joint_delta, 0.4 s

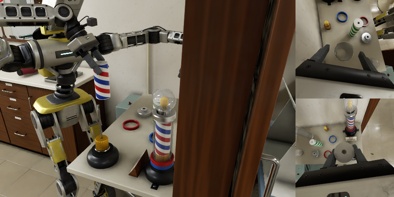R joints 133 32 -102 113 -77 62 47, 428 -18 1169, 47 34 -82, 59 -81 0, 50. L joints 115 77 -119 62 -48 94 -100, 413 489 1014, 6 -58 -81, -100 -10 0, 92. Torso joints 410. Base. Camera 1098 -396 1399, -68 60 -42, 66 75 0

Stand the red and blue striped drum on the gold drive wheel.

R482552488511487499458490 L500500500500500500500500 B500500500
